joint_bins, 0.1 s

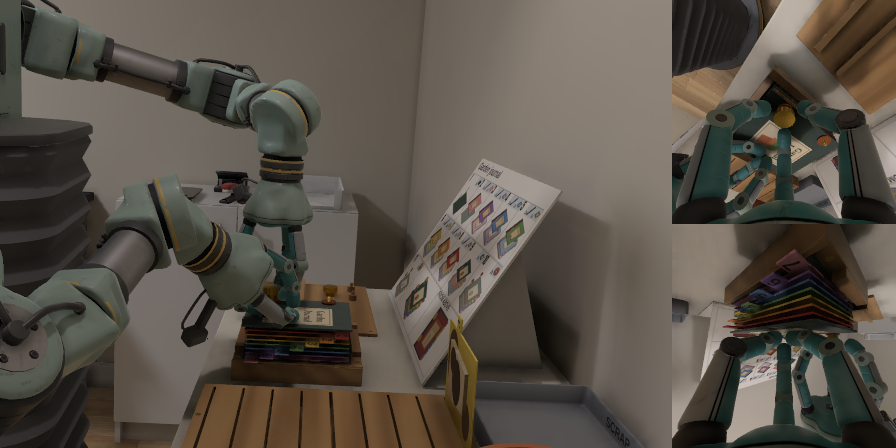R joints 32 31 -61 126 35 -74 -4, 468 -4 889, 62 53 -58, -35 84 40, 6, tips 0 -11 146, 9 5 146, -9 5 146. L joints 76 26 -89 105 -137 108 110, 452 82 895, -3 0 -100, 41 91 -1, 36, tips 0 26 147, 22 -13 147, -23 -13 147. Torso joints 403. Base. Camera 414 -905 1168, 12 98 -18, 99 -11 6

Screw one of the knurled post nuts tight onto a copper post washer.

128 128 128 128 128 128 128 17 128 128 129 128 128 128 128 128 128 122 129 137 129 121 134 163 64 128 128 128 128 128 128 128 128 128 128 128 128 128
